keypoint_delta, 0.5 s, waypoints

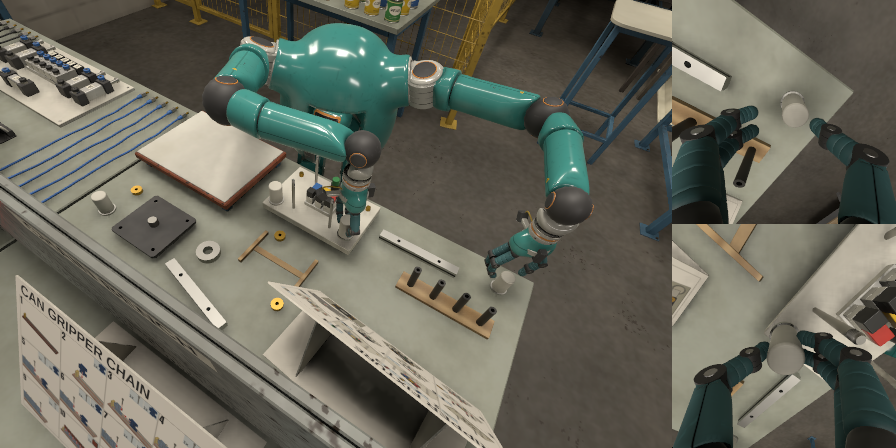R 84 664 518, -1 100 -1, -22 0 98, 26, tips 0 -22 145, 12 22 146, -12 21 146. L 468 678 419, 0 100 0, 100 0 -3, 57, tips 0 38 145, 12 -36 147, -12 -36 146. Base. Camera 765, 7 79 61, 100 -8 0

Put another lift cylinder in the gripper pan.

R505507505497500515504500486t500523490i500480493m500481493 L500500500504500500495500500t500500500i500500500m500500500 B500500500
